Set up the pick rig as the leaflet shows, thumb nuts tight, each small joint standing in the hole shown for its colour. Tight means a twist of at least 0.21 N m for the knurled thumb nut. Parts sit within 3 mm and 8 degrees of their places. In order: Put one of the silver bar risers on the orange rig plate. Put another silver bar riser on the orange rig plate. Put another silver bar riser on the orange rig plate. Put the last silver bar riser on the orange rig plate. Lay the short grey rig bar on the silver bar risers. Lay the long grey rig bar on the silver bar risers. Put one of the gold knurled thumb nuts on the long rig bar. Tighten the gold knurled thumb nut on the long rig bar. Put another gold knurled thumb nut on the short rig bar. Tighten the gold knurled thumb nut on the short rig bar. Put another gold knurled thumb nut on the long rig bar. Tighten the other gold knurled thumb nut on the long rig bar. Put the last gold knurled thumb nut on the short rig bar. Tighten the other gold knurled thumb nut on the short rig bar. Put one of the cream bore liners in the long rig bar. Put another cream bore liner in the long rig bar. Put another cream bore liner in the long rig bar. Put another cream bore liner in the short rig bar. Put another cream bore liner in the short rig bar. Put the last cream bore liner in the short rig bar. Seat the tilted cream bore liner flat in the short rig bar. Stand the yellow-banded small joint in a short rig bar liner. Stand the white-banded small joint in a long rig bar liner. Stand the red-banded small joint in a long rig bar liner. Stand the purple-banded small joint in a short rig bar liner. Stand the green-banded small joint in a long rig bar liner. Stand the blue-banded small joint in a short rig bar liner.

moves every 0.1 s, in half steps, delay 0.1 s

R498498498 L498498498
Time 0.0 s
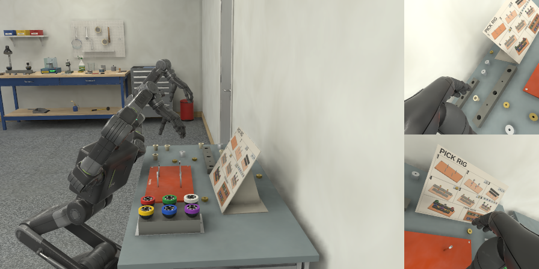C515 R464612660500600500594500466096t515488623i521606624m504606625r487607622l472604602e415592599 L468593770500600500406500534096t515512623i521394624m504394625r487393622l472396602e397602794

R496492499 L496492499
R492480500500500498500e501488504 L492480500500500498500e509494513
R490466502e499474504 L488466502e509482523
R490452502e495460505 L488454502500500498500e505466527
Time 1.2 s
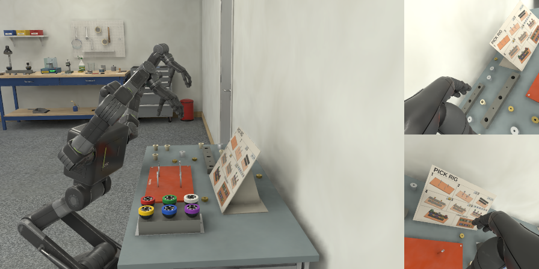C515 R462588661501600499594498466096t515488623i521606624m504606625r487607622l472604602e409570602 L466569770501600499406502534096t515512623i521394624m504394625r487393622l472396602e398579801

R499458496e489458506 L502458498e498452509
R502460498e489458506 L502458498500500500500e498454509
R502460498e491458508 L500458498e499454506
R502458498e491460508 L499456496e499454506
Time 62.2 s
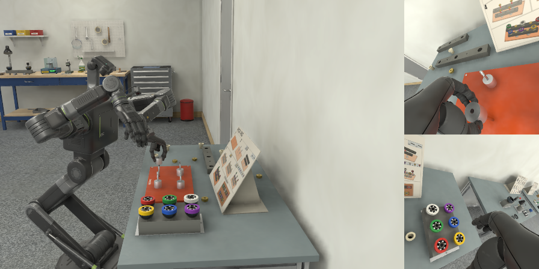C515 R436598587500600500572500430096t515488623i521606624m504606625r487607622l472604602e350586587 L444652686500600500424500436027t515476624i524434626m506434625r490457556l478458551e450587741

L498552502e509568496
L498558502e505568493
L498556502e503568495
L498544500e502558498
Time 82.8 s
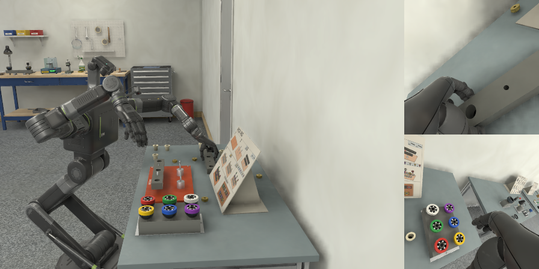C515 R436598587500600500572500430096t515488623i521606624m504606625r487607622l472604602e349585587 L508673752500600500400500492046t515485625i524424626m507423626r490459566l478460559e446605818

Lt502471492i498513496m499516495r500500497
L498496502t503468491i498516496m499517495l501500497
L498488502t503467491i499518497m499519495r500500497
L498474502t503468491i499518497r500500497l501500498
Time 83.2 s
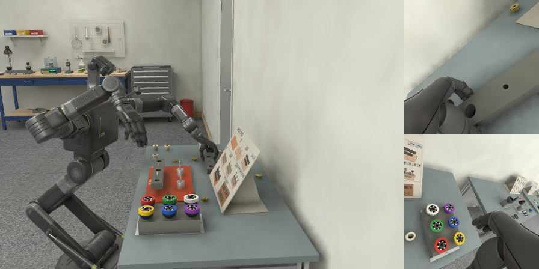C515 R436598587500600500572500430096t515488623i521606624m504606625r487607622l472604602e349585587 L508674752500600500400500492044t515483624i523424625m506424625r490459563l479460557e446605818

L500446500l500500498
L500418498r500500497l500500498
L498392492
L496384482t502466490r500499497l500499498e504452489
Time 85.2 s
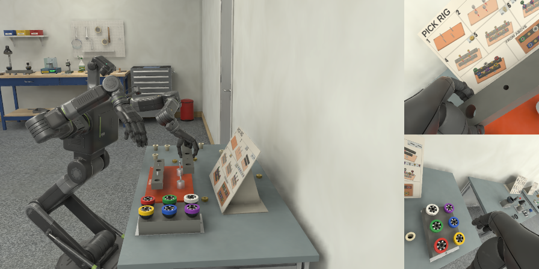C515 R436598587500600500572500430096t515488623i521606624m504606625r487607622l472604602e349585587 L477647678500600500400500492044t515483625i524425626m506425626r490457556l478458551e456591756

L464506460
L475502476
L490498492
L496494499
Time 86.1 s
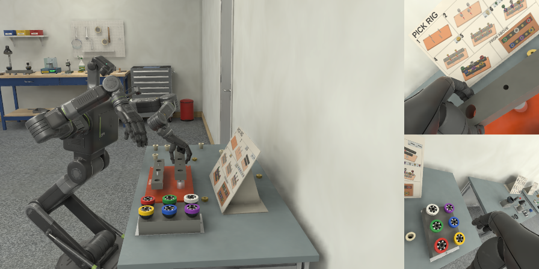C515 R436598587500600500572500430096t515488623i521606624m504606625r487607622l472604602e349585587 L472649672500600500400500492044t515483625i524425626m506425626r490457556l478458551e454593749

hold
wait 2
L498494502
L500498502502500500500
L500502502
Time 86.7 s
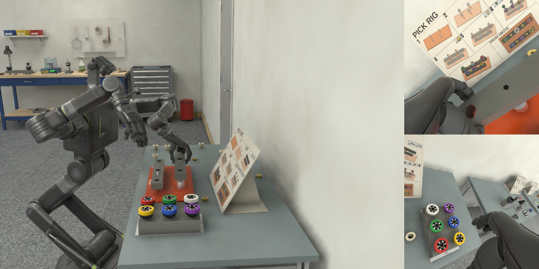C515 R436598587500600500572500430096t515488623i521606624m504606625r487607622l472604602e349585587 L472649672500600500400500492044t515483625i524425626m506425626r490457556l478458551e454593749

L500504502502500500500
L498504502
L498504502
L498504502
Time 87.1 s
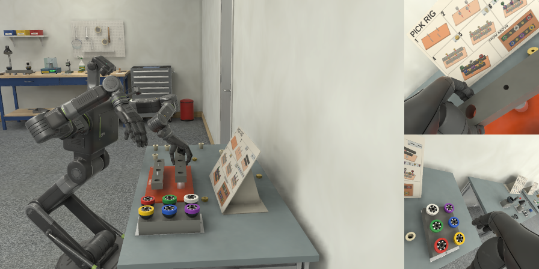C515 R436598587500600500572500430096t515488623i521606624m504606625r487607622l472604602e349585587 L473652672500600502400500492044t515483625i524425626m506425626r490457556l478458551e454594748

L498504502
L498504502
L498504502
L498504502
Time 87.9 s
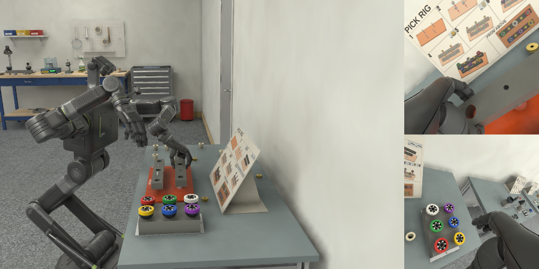C515 R436598587500600500572500430096t515488623i521606624m504606625r487607622l472604602e349585587 L473656672500600502400500492044t515483625i524425626m506425626r490457556l478458551e454597748

L498504502
L498504502
L498504502
L498504502e499500496
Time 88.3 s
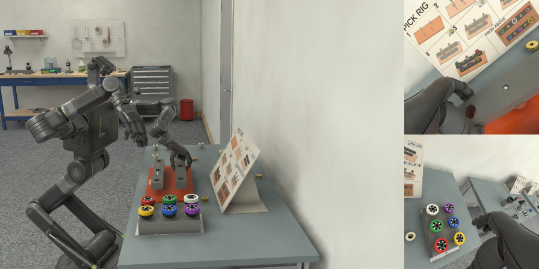C515 R436598587500600500572500430096t515488623i521606624m504606625r487607622l472604602e349585587 L473658672500600502400500492044t515483625i524425626m506425626r490457556l478458551e454598748

L498504502e499500496
L498502502e499502496
L498504502e499504496
L498508502t501482497i499509499m500509498e499506496
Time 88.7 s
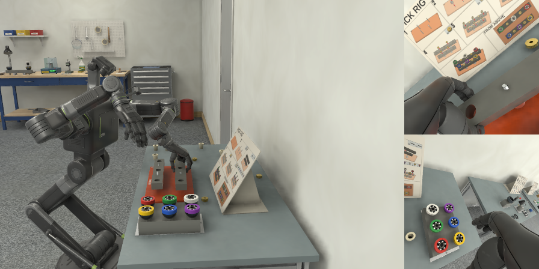C515 R436598587500600500572500430096t515488623i521606624m504606625r487607622l472604602e349585587 L473661672500600502400500492044t515483625i524425626m506425626r490457556l478458551e454599748

L498506502t501500500i500501500m500501500e499504496
Lt500501500i500499500m500499500
Lt500501500i500498500m500498500
Lt500501500i500498500m500498500
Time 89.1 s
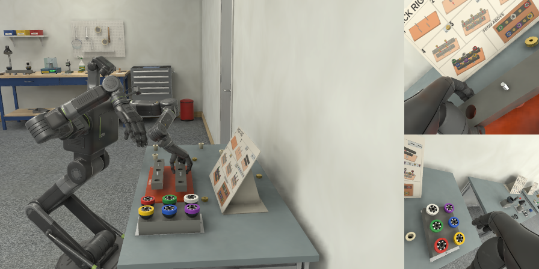C515 R436598587500600500572500430096t515488623i521606624m504606625r487607622l472604602e350586587 L473662672500600501400500492049t515486625i524423626m507422626r490457556l478458551e454599747

Lt500502500i500497500m500498500
Lt500507499i500493499m500493499r500500503l500500502
Li500493499m500493499r500501504l500501503
Lt500504500r500502507l501503504
Li500498500l501502505
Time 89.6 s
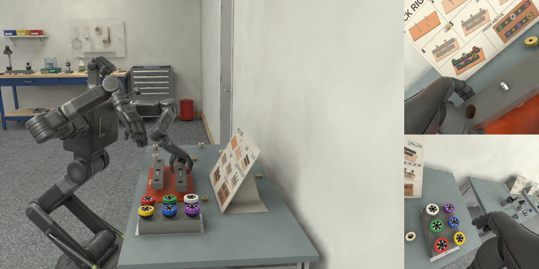C515 R436598587500600500572500430096t515488623i521606624m504606625r487607622l472604602e350586587 L473662672500600501400500492060t515491624i524416625m507416625r490458558l478459553e454599747

L498492502r500499504l500500503
L499482504498500500500t500498500i500502500m500501500r500500504l500500503
L499464504496500501500t500495500i500506500m500505500l501500503
L499444506
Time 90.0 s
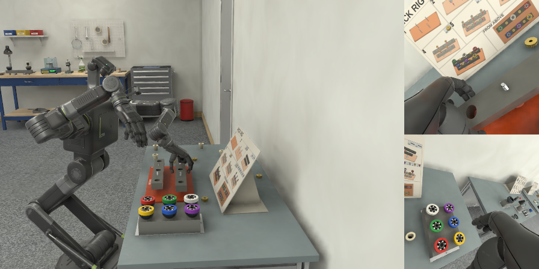C515 R436598587500600500572500430096t515488623i521606624m504606625r487607622l472604602e350586587 L472660672500600501400500492061t515492624i524416625m507415625r490459565l478461558e455598749

L501438526500496500500t500495500i500506500m500505500
L503446558500492500500t500496500m500504500e509468547
L507464588500488500500t500496500e514476571
L509482606500488500500t500496500i499502500m500502500r500500499e514482589
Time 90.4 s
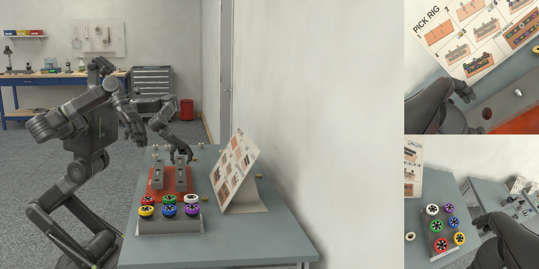C515 R436598587500600501572500430096t515488623i521606624m504606625r487607622l472604602e350586587 L473649679500600500401500489049t515486624i524422625m507421625r490459566l479461560e456592758

L508496613500488502500t501489499i499506500m500506499r500500497l500500498e510492594
L510498612500488500500t500498500i500501500m500502500r500500499l500500499e505494595
L510500612500486500500t500502500i500498500m500499500r500500501l500500501
L510500612502486500500l500500501
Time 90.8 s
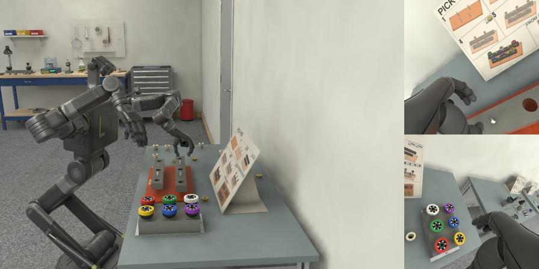C515 R436598587500600500572500430096t515488623i521606624m504606625r487607622l472604602e349585587 L475648699500600499402500481038t516479624i523426625m507425625r490459565l479461558e458591773

L512506612502488502500
L516510609500488502500e482506595
L520516610500486500500e476508596
L521520608500486500500e471512591
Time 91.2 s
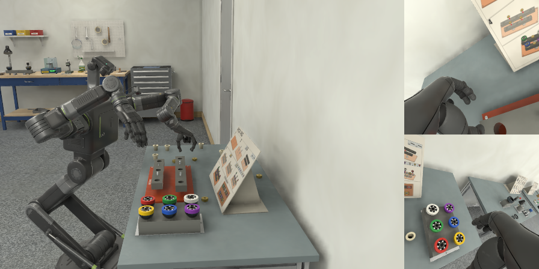C515 R436598587500600500572500430096t515488623i521606624m504606625r487607622l472604602e349585587 L478650725500600499404499471046t515484624i523422625m507422625r490459566l479461560e454592799

L523528606502488500500e468518586
L526534599502488500500e467520578
L527536586500490500500e468522565
L525534573500490500500e473518548
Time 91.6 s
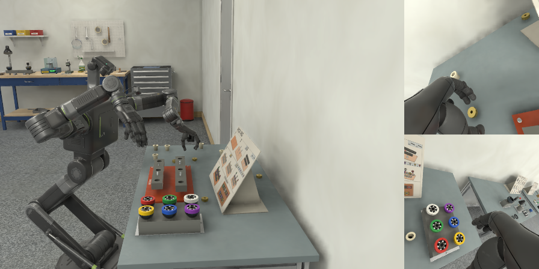C515 R436598587500600500572500430096t515488623i521606624m504606625r487607622l472604602e349585587 L484657746500600500407500462046t515484624i523422625m507422625r490459566l478461560e447596815

L519528553500492500500
L513516532
L505510517500498500500
hold
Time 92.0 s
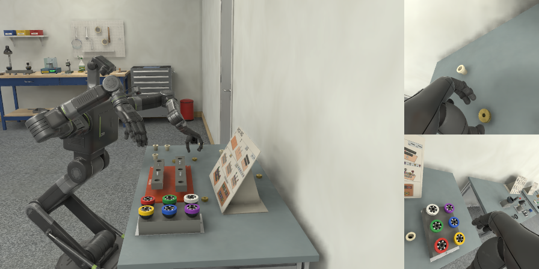C515 R436598587500600500572500430096t515488623i521606624m504606625r487607622l472604602e349585587 L487662755500600500409499458046t515484624i523422625m507422625r490459566l479461560e444599821

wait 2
L498498502
L498500502
L498504500
L498512500
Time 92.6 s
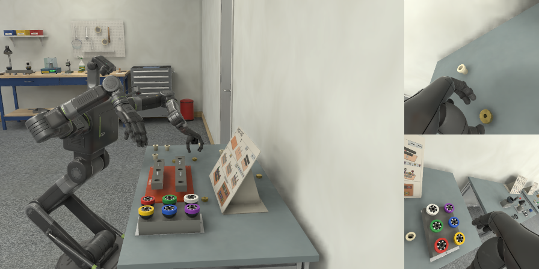C515 R436598587500600500572500430096t515488623i521606624m504606625r487607622l472604602e349585587 L487663756500600500409500458046t515484624i523422625m507422625r490459566l479461560e444599821

L498524500
L498536500502500500500
L498542500
L500538500t500496500i500503500m500503500
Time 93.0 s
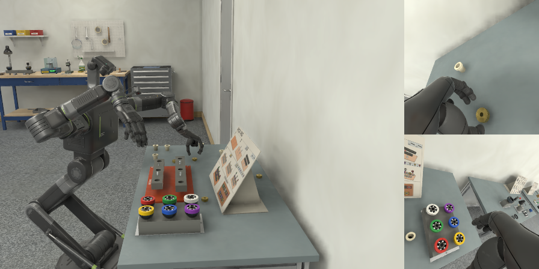C515 R436598587500600500572500430096t515488623i521606624m504606625r487607622l472604602e349585587 L487668755500600501409500458046t515484624i523422625m507422625r490459566l479461560e445602819

L500528502t500490500i500508500m500509500
L498516502t500487500i500511500m500512500
Lt500488500i500511500m500512500
L498500500t500499500i500501500m500501500
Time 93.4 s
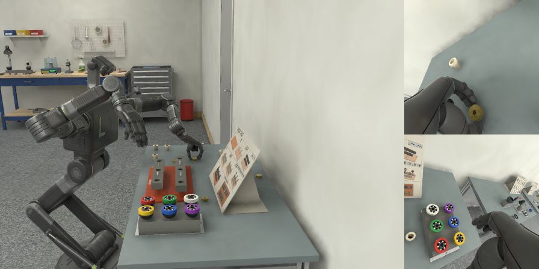C515 R436598587500600500572500430096t515488623i521606624m504606625r487607622l472604602e349585587 L488674755500600501409500458031t515475624i523430625m507430625r490459566l479461560e445604819

Lt500495498i500501499m500501499r500500498l500500499
Lt501488496i499503498m499504497r500500497l501500497
Lt501485495i499506498m499506497
Lt501488496r500500497l501499497
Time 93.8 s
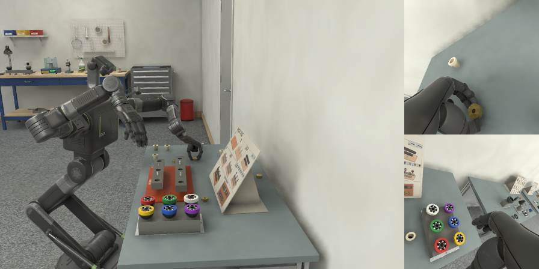C515 R436598587500600500572500430096t515488623i521606624m504606625r487607622l472604602e349585587 L488674755500600501409500458023t515471624i523432625m506433625r490459564l479461558e445604819

L498494502t501487497i499509499m500508498r500500497l501500498
L498486502498500498500l500500498e498488502
L498472500498498498500r500500497l500500498
L498448498498490500500t501486496l500500498
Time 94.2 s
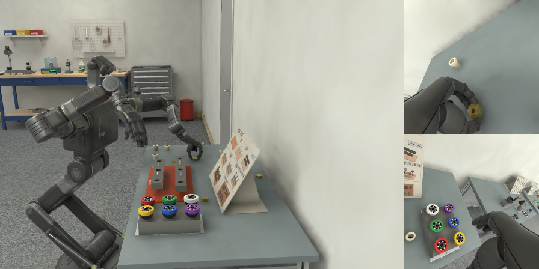C515 R436598587500600500572500430096t515488623i521606624m504606625r487607622l472604602e349585587 L488673755500600500409500458022t515471624i523433625m506434625r490460561l479460555e445603819

L496426491500482500500
L490412469500472500500t501485496r500499497l500499498
L483410446500466500500e535458430
L478428421500462500500e543446398
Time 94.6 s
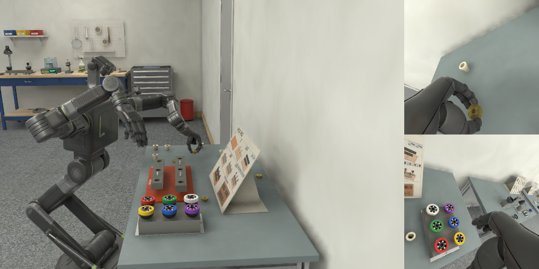C515 R436598587500600500572500430096t515488623i521606624m504606625r487607622l472604602e349585587 L487660753500600499415500447022t515471624i523434625m506434625r490460559l479460553e447599816

L473452403502462500500e541438376
L468474390502462502500r500499499l500499499e532434353
L467488386500462500500e517436348
L468496388500462500500e503446349
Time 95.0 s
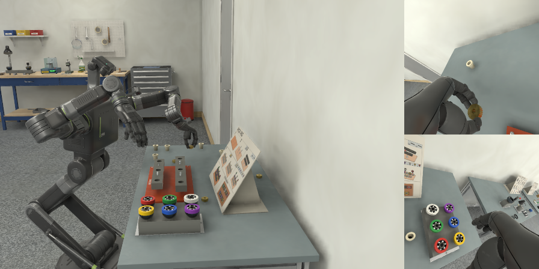C515 R436598587500600500572500430096t515488623i521606624m504606625r487607622l472604602e350586587 L481649731500600500435500424022t515471624i523433625m506434625r490458557l478459551e456583784

L470496390500462500500e494466354
L470498392498464500500
L471500396498464500500
L473498407500468500500
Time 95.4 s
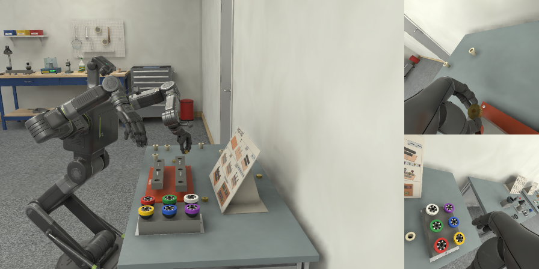C515 R435598587500600500572500430096t515488623i521606624m504606625r487607622l472604602e349585587 L475649707501600500457500410022t515471624i523433625m506434625r490458556l478458551e454581756

L477498425500474500500e483538416
L484498448498484500500e489538447
L490500469498490500500e493530467
L496498489
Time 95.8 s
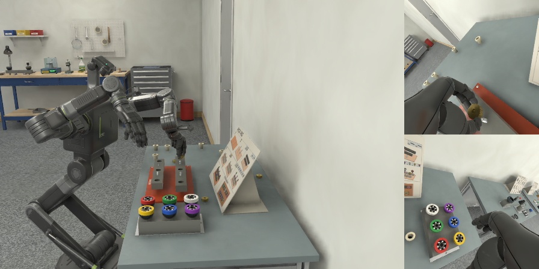C515 R436598587500600500572500430096t515488623i521606624m504606625r487607622l472604602e349585587 L471649693500600501472501404022t515471624i523433625m506434625r490458556l478458551e451587744

L498498498500498498500
hold
hold
hold
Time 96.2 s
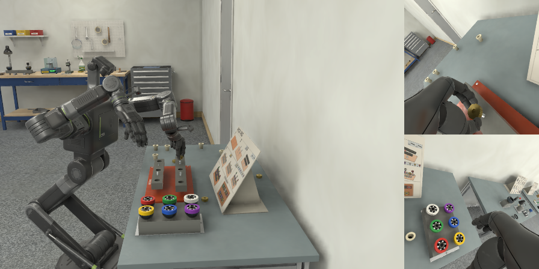C515 R436598587500600500572500430096t515488623i521606624m504606625r487607622l472604602e350585587 L471649691501600500474500403022t515471624i523433625m506434625r490458556l478458551e451589742

L499502504
L497508505
L496510503
L498510502
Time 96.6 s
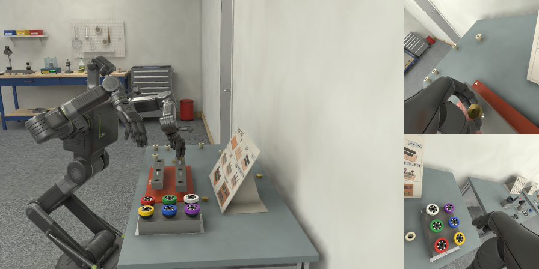C515 R436598587500600500572500430096t515488623i521606624m504606625r487607622l472604602e350585587 L470651692501600500474500403022t515471624i523433625m506434625r490458556l478458551e451589742

L498508502
L498510502e502518500
L498510502e502518500
L498510502498500500500e502516502
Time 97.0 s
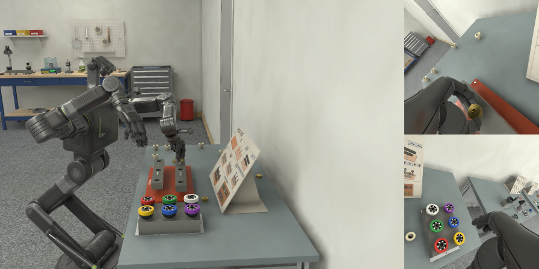C515 R436598587500600500572500430096t515488623i521606624m504606625r487607622l472604602e349585587 L470653692501600500474500403022t515471624i523433625m506434625r490458556l478458551e451591742

L498508502
L498508502
L498498502
hold
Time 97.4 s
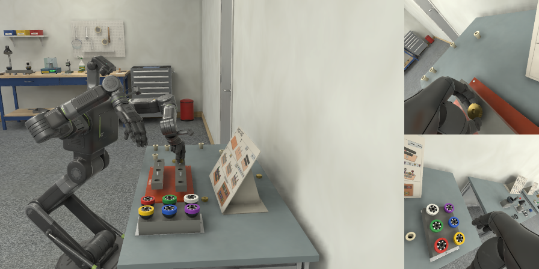C515 R435598587500600500572500430096t515488623i521606624m504606625r487607622l472604602e349585587 L470654692501600500474500403022t515471624i523434625m506434625r490458556l478458551e452593743

hold
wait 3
L498498502500502500500
L498498502500512500500
L498500502500528500500
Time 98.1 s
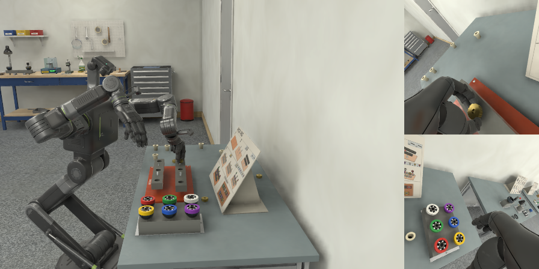C515 R436598587500600500572500430096t515488623i521606624m504606625r487607622l472604602e349585587 L470654692500600500474500403022t515471624i523434625m506434625r490458556l478458551e452593743

L498500502500562500500e512502530
L500500502500594500500
L500500502500612500500
L500498502500614500500t500486496i499508497m500506498r500499499
